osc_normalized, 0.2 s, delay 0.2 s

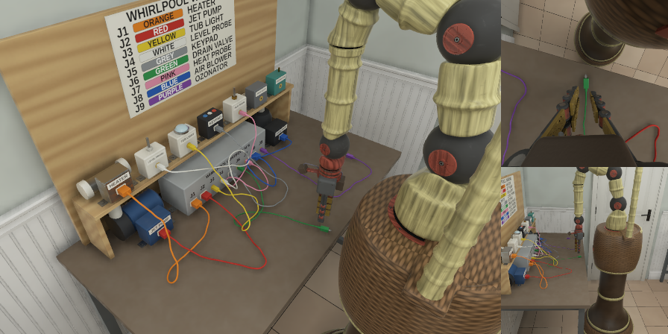R 323 -77 912, 0 0 -100, -32 95 0, 24. Base. Camera 1 693 1777, 48 -60 -64, -78 -62 -1

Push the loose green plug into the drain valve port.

[0.002, 0.000, -0.008, 0.000, 0.000, 0.000, 0.64, 0.000, 0.000, 0.000]
